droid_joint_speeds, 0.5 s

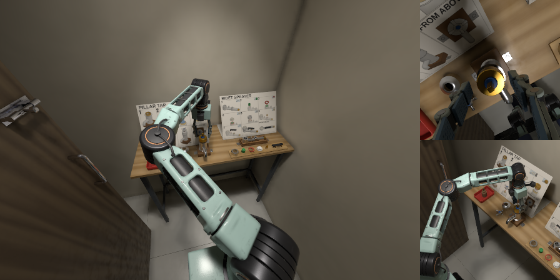R joints -41 75 -91 74 -103 -93 -17, 634 32 152, 4 0 -100, -29 -96 -1, 64. Torso joints 369. Base. Camera 3 118 672, 73 -15 -67, -20 -98 0

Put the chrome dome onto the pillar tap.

[-0.60, -0.06, -0.20, 0.78, 0.29, 0.54, -0.46, 0.50, 0.000, 0.000, 0.000, 0.000]
